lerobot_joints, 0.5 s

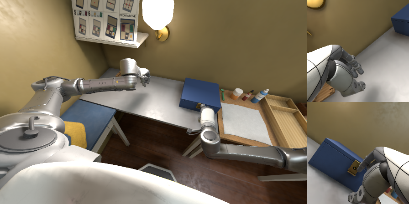R joints 45 53 -97 124 -35 -89 113, 550 -164 57, 62 -1 -78, 78 -3 62, 39, tips 12 13 134, 16 88 136, 7 47 80, -11 44 72. L joints 45 60 -55 124 31 -72 67, 634 222 133, 10 -2 -99, -99 12 -10, 17, tips 16 -34 134, 26 -67 136, 7 -67 135, -11 -43 71. Torso joints 691. Base. Camera 128 22 604, 60 17 -78, 28 -96 0
{"right_j1.pos": 45.0, "right_j2.pos": 53.0, "right_j3.pos": -96.8, "right_j4.pos": 124.2, "right_j5.pos": -34.9, "right_j6.pos": -89.1, "right_j7.pos": 113.0, "right_grip.pos": 37, "right_thumb_x.pos": 12.4, "right_thumb_y.pos": 12.9, "right_thumb_z.pos": 134.3, "right_index_x.pos": 16.4, "right_index_y.pos": 88.3, "right_index_z.pos": 136.0, "right_middle_x.pos": 6.7, "right_middle_y.pos": 47.0, "right_middle_z.pos": 80.4, "right_ring_x.pos": -11.0, "right_ring_y.pos": 43.7, "right_ring_z.pos": 71.7, "left_j1.pos": 44.5, "left_j2.pos": 60.4, "left_j3.pos": -54.6, "left_j4.pos": 124.5, "left_j5.pos": 31.2, "left_j6.pos": -72.0, "left_j7.pos": 67.3, "left_grip.pos": 17, "left_thumb_x.pos": 15.8, "left_thumb_y.pos": -33.7, "left_thumb_z.pos": 134.1, "left_index_x.pos": 25.8, "left_index_y.pos": -67.3, "left_index_z.pos": 135.8, "left_middle_x.pos": 6.6, "left_middle_y.pos": -67.0, "left_middle_z.pos": 134.8, "left_ring_x.pos": -10.7, "left_ring_y.pos": -43.1, "left_ring_z.pos": 71.3, "t1.pos": 691.2, "forward.pos": 0.0, "left.pos": 0.0, "turn_left.pos": 0.0}

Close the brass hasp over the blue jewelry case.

{"right_j1.pos": 51.6, "right_j2.pos": 63.0, "right_j3.pos": -91.2, "right_j4.pos": 140.6, "right_j5.pos": -14.4, "right_j6.pos": -89.1, "right_j7.pos": 106.4, "right_grip.pos": 46, "right_thumb_x.pos": 11.2, "right_thumb_y.pos": 8.0, "right_thumb_z.pos": 134.2, "right_index_x.pos": 16.3, "right_index_y.pos": 95.8, "right_index_z.pos": 135.5, "right_middle_x.pos": 6.7, "right_middle_y.pos": 46.6, "right_middle_z.pos": 80.3, "right_ring_x.pos": -10.2, "right_ring_y.pos": 43.7, "right_ring_z.pos": 71.4, "left_j1.pos": 44.5, "left_j2.pos": 60.4, "left_j3.pos": -54.6, "left_j4.pos": 124.5, "left_j5.pos": 31.2, "left_j6.pos": -72.0, "left_j7.pos": 67.3, "left_grip.pos": 17, "left_thumb_x.pos": 15.8, "left_thumb_y.pos": -33.1, "left_thumb_z.pos": 134.1, "left_index_x.pos": 25.8, "left_index_y.pos": -67.3, "left_index_z.pos": 135.8, "left_middle_x.pos": 6.6, "left_middle_y.pos": -67.1, "left_middle_z.pos": 134.7, "left_ring_x.pos": -10.7, "left_ring_y.pos": -43.1, "left_ring_z.pos": 71.4, "t1.pos": 691.3, "forward.pos": 0.0, "left.pos": 0.0, "turn_left.pos": 0.0}
